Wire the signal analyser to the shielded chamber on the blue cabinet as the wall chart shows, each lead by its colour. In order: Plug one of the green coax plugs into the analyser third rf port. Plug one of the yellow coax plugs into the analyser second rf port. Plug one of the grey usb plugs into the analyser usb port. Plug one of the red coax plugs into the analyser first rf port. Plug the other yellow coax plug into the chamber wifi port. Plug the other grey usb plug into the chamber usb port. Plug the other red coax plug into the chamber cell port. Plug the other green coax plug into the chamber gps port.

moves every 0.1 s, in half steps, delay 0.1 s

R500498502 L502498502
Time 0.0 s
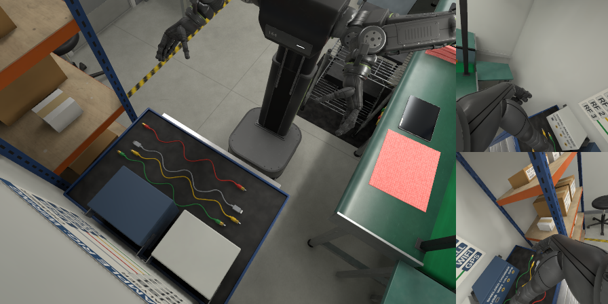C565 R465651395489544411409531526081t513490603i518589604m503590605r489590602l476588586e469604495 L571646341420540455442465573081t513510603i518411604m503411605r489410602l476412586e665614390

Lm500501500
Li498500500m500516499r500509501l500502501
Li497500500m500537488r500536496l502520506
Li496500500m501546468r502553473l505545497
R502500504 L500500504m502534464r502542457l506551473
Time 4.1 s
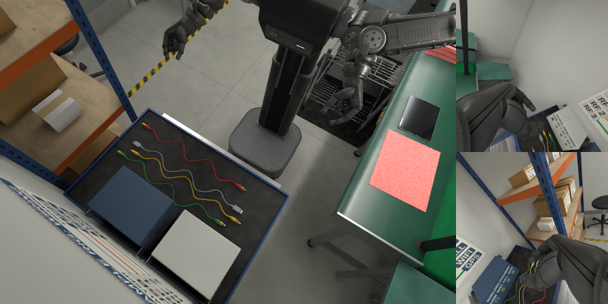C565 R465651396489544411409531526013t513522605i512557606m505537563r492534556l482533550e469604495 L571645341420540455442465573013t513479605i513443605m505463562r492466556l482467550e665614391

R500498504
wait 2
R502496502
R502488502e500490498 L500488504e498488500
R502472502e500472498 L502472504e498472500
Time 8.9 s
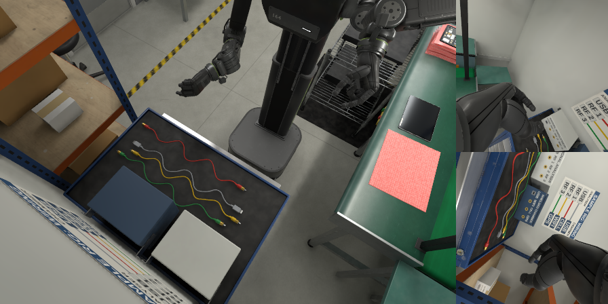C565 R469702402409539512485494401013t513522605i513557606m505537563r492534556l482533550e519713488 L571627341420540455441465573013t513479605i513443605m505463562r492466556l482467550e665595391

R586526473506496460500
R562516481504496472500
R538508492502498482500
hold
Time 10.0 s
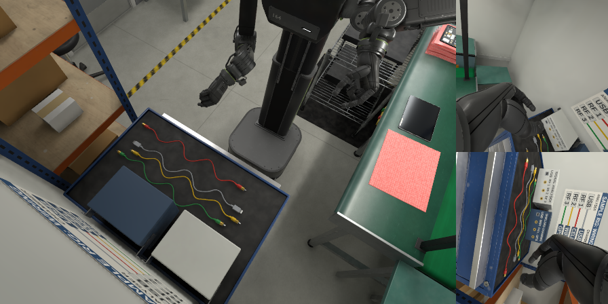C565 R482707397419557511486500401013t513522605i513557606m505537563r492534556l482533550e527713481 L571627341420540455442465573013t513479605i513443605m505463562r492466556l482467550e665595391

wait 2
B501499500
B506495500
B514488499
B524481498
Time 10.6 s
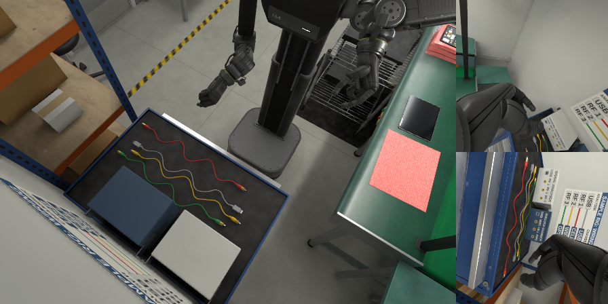C565 R480706397419557511486500401013t513522605i513557606m505537563r492534556l482533550e523713480 L569627341420540455442465573013t513479605i513443605m505463562r492466556l482467550e661595389

B533474497
B540468496
B545463496
B548461496
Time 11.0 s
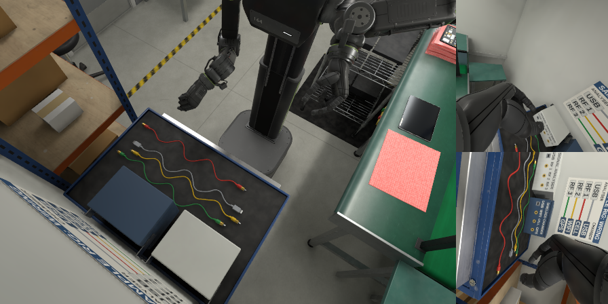C565 R457707391419557512485500401013t513522605i513557606m505537563r492534556l482533550e502714474 L545627333420540456442465574013t513479605i513443605m505463562r492466556l482467550e639594382

B549460496
B548461496
B545463497
B540467497
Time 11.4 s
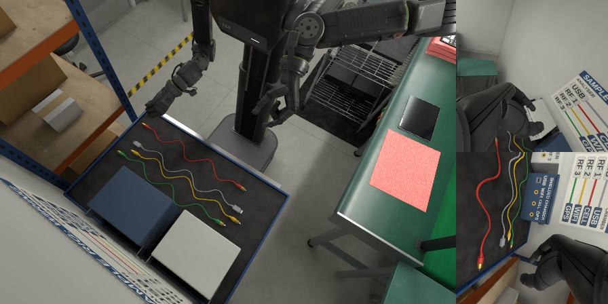C565 R430707384419557513484500401013t513522605i513557606m505537563r492534556l482533550e477713467 L518627325419540457443465575013t513479605i513443605m505463562r492466556l482467550e613595373

B534472497
B526479498
B517486499
hold
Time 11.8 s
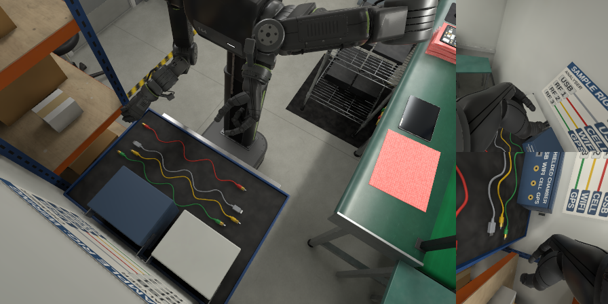C565 R414707380420558514483500401013t513522605i513557606m505537563r492534556l482533550e462714463 L501627321419541458444465575013t513479605i513443605m505463562r492466556l482467550e598595368

hold
hold
hold
hold
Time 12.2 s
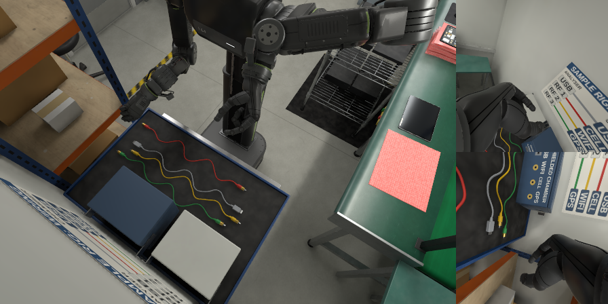C565 R416706381419557514483500401013t513522605i513557606m505537563r492534556l482533550e462713463 L504627322419540458444465575013t513479605i513443605m505463562r492466556l482467550e597595368

hold
hold
hold
hold
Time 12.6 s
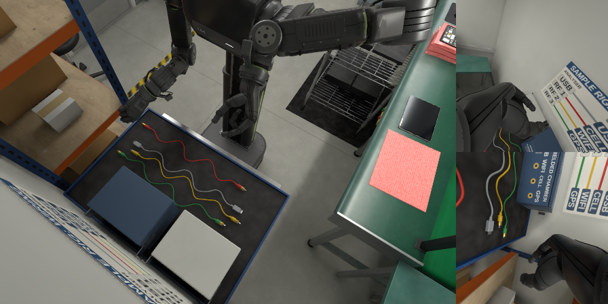C565 R415707380419557514483500401013t513522605i513557606m505537563r492534556l482533550e462713463 L502627321419540458444465575013t513479605i513443605m505463562r492466556l482467550e597595368

hold
hold
hold
hold
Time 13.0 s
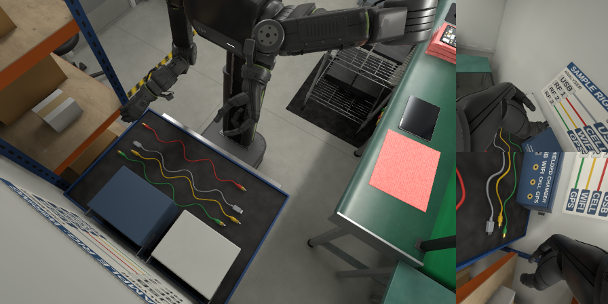C565 R415707380419557514483500401013t513522605i513557606m505537563r492534556l482533550e462713463 L503627321419540458444465575013t513479605i513443605m505463562r492466556l482467550e597595368

L498500504502500500500
L498512508510502506500
L492536516528504514500e508516494
L484566528550508526500e512526490
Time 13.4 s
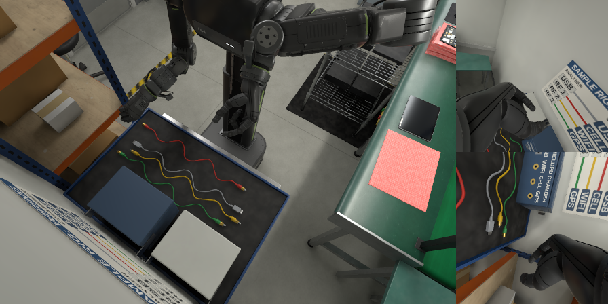C565 R415707380419557514483500401013t513522605i513557606m505537563r492534556l482533550e462714463 L502630322417540461446458573013t513479605i513443605m505463562r492466556l482467550e598597368

L472586544574508541500e518538486
L463590560597506559500e524554484
L453578570615500579500e528568482
L447554569631490597500e528580482
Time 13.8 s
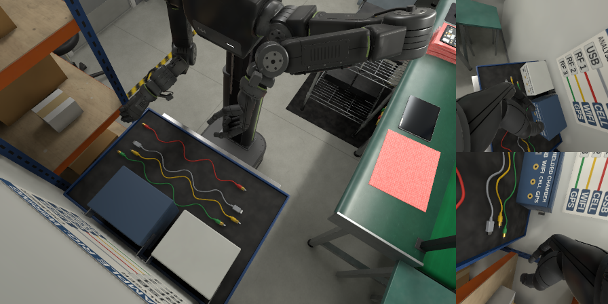C565 R415707380419557514483500401013t513522605i513557606m505537563r492534556l482533550e462714463 L495645332405526483469413539013t513479605i513443605m505463562r492466556l482467550e601605365

L448524546641474611500e528590482
L460504506645452617500e526602482
L482504456647430615500e522612484
L509532414647412607500e516618486
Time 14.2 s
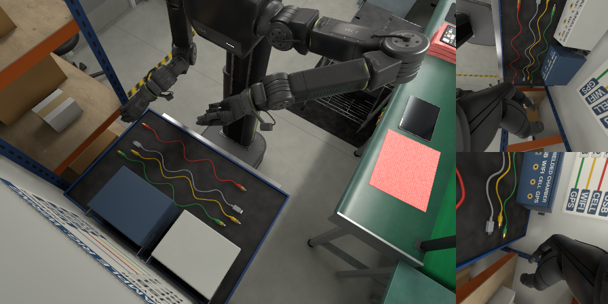C565 R415707380419557514483500401013t513522605i513557606m505537563r492534556l482533550e462713463 L488646334410481460536417457013t513479605i513443605m505463562r492466556l482467550e605620362

L539578390645398591500e512618492
L567630389639390567500
L583672415628390543500
L590694453616400523500e498580504
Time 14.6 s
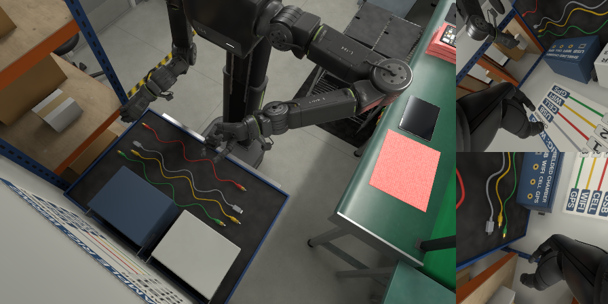C565 R415707380419557514483500401013t513522605i513557606m505537563r492534556l482533550e462714463 L499666313460510409591491459013t513479605i513443605m505463562r492466556l482467550e607640361

L584692493600414507500e498570506
L572666521582430497500e494556504
L554626533562450491500
L534580530540468492500
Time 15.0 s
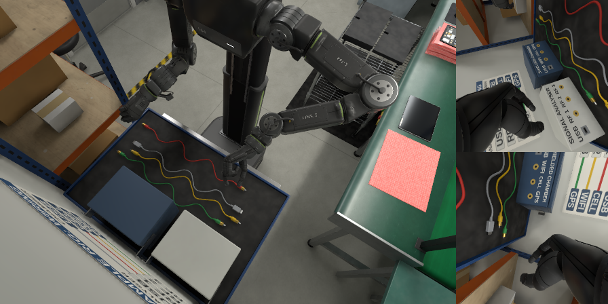C565 R415707380419557514483500401013t513522605i513557606m505537563r492534556l482533550e462714463 L513697313500557418600503502013t513479605i513443605m505463562r492466556l482467550e606650362

L516538520522484496500
L506514510
hold
hold
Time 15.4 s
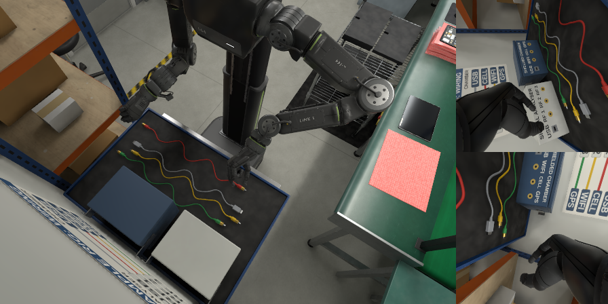C565 R415707380419557514483500401013t513522605i513557606m505537563r492534556l482533550e462714463 L515703315507565424600500509013t513479605i513443605m505463562r492466556l482467550e606652362

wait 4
L498496502
hold
hold
L500498504
hold
hold
L494504498500492500500
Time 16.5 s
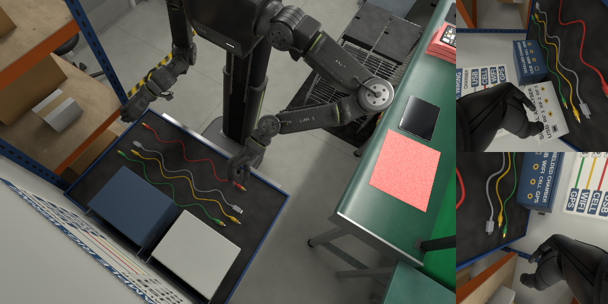C565 R415707380419557514483500401013t513522605i513557606m505537563r492534556l482533550e462714463 L515703315507565424600500509013t513479605i513443605m505463562r492466556l482467550e606652362

L490512490500482500500
L484520484500472500500
L480526480500466500500
L478528480502462500500
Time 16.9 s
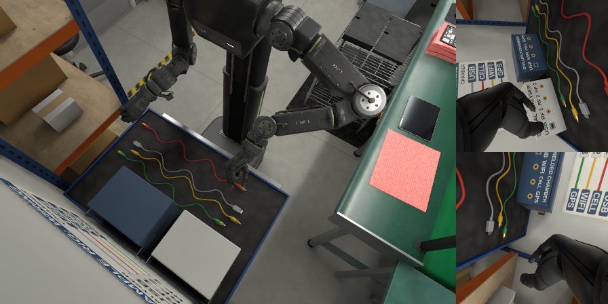C565 R415707380419557514483500401013t513522605i513557606m505537563r492534556l482533550e462714463 L514705313516565425598500521013t513479605i513443605m505463562r492466556l482467550e601666362

L478528478502460502500
L478528478502458502500
L476528476500458500500
L476528476500458500500
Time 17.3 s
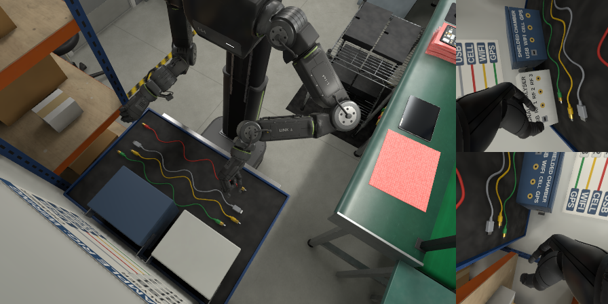C565 R415707380419557514483500401013t513522605i513557606m505537563r492534556l482533550e462714463 L511711309533566433590501544013t513479605i513443605m505463562r492466556l482467550e589682363

L472526476500460502500e410572507
L472524476500460502500e383610559
L478528474500458500500e363620587
L484538472502458500500e361594581
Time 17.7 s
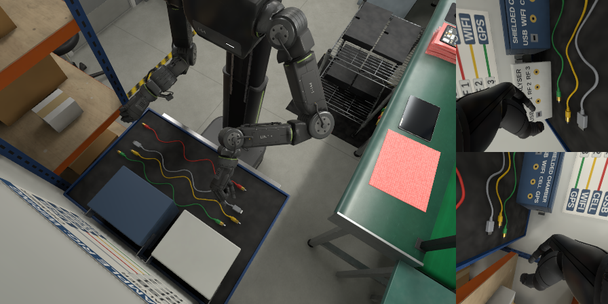C565 R415707380419557514483500401013t513522605i513557606m505537563r492534556l482533550e462714463 L506715304547567443576501564013t513479605i513443605m505463562r492466556l482467550e570699370

L480542468502460498500e372554547
L472542460500466498500e380528525
L468540456500470500500e388514515
L472534462498478500500e412502507
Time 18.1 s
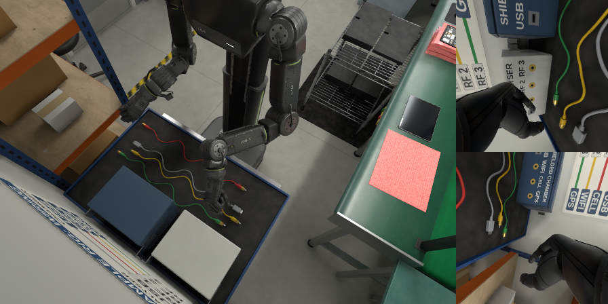C565 R415707380419557514483500401013t513522605i513557606m505537563r492534556l482533550e462714463 L502723298559568457559500581013t513479605i513443605m505463562r492466556l482467550e548706377

L478526472498486500500
L490514486498492500500
L496506494
hold
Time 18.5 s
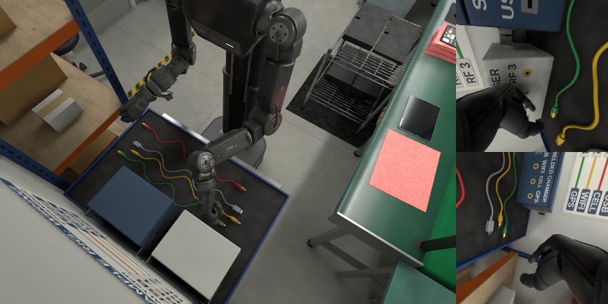C565 R415707380419557514483500401013t513522605i513557606m505537563r492534556l482533550e462713463 L499727293563568462551500586013t513479605i513443605m505463562r492466556l482467550e540706377

hold
hold
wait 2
L502518500500502500500
L502538500
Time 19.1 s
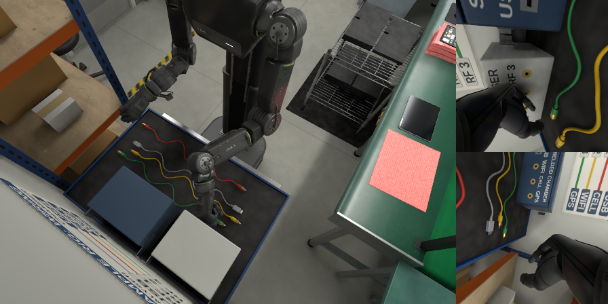C565 R415707380419557514483500401013t513522605i513557606m505537563r492534556l482533550e462713463 L499728293563568462552500586013t513479605i513443605m505463562r492466556l482467550e540706377

L502548500500504500500
L502544500
L502534502
L502524502
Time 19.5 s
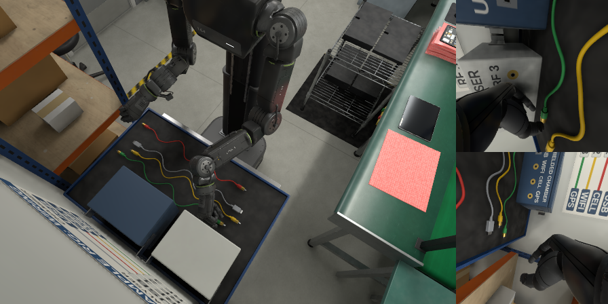C565 R415707380419557514483500401013t513522605i513557606m505537563r492534556l482533550e462713463 L499736292562568461553500585013t513479605i513443605m505463562r492466556l482467550e541706378

L500514504
hold
hold
hold
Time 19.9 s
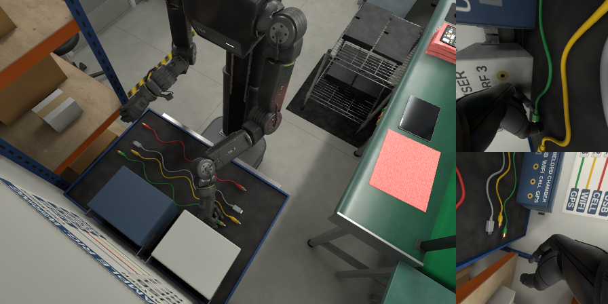C565 R415707380419557514483500401013t513522605i513557606m505537563r492534556l482533550e462713463 L499738292562568461553500585013t512479605i512443605m505463562r492466556l482467550e541706378

Lt501494500i500505500
hold
Lt501493500i501506500
Lt501494500i501507500
Lt501494500i501508500
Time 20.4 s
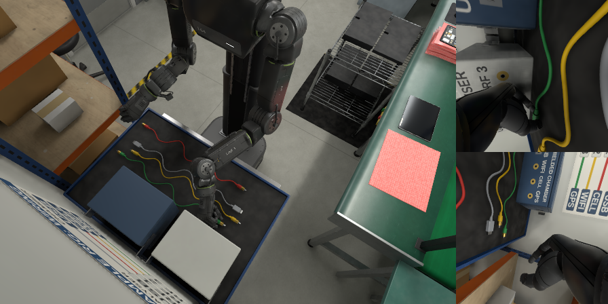C565 R415707380419557514483500401013t513522605i513557606m505537563r492534556l482533550e462713463 L499738292562568461553500585006t512473605i512445606m505463562r492466556l482467550e541706378

Lt500494499i501509499
Lt500497500i501509499
Lt501492497i502513496r500500499l500500499
Lt502485494i503520492m500500497r500500497l501500498
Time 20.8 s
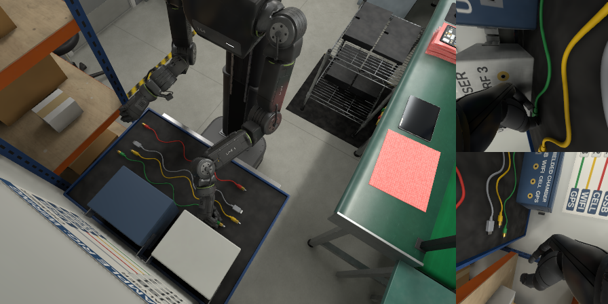C565 R415707380419557514483500401013t513522605i513557606m505537563r492534556l482533550e462713463 L498738292562568461553501585002t512470605i512448607m505463562r492466556l482467550e541706378

Lt503479491i505524489
L504496504502502500500l501500498
L508486508502508500500m500500497r500500498l501500498
L510472514500518500500r500500498
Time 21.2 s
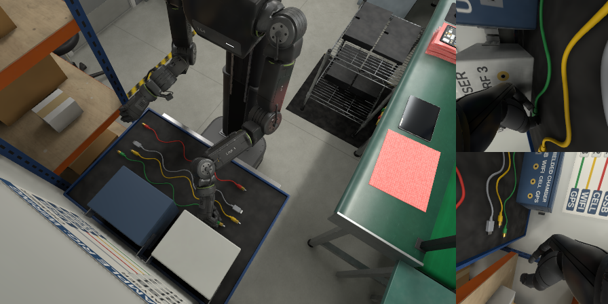C565 R415707380419557514483500401013t513522605i513557606m505537563r492534556l482533550e462713463 L499738292562568461554500584000t512469605i513450606m505463559r492466553l483467548e542707378

L512458518500528500500t502485495i503517494m500500497r500500498l500500498
L510456524500536500500t502487496i503515495r500500498l500500498
L504466524502542500500t502484494i503517494m500500498r500500498l500500498
L498478524502544500500t502482493i503519493m500500498r500500498l500500498
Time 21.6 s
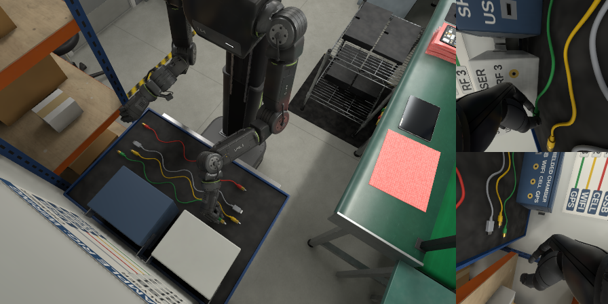C565 R415707380419557514483500401013t513522605i513557606m505537563r492534556l482533550e462713463 L500731295554568451568500573001t512470605i514450606m505463556r492466550l482467545e552707380

L494486524504546502500t503480492i503520492m500500498r500499498l500499498
L494488524504546502500t503479491i504522490m500500498
L494488524504544502500m500499498r500499499
L494490524504544502500r500499499l500499500
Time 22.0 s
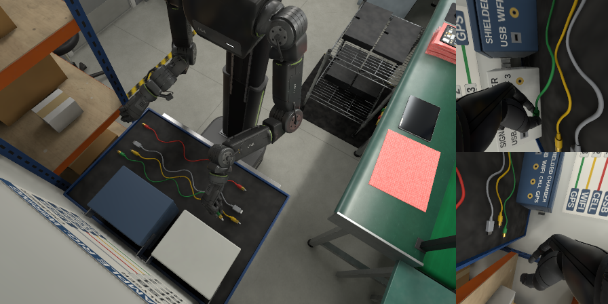C565 R415707380419557514483500401013t513522605i513557606m505537563r492534556l482533550e462713463 L499729299538570439585499552000t512469605i513450606m505463554r492465548l482466543e564705379

L494490524504544502500i504522491
L494490522504546502500
L494490522504546502500
L494490522506546500500
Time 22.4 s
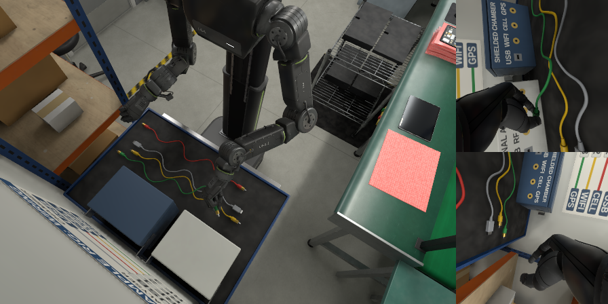C565 R415707380419557514483500401013t513522605i513557606m505537563r492534556l482533550e462713463 L497727302520571433596499527001t512469605i513450606m505462553r492464548l482466543e575700375

L494490522506546500500
L494490520506546502500
L494490520506544502500
L494490520506544502500
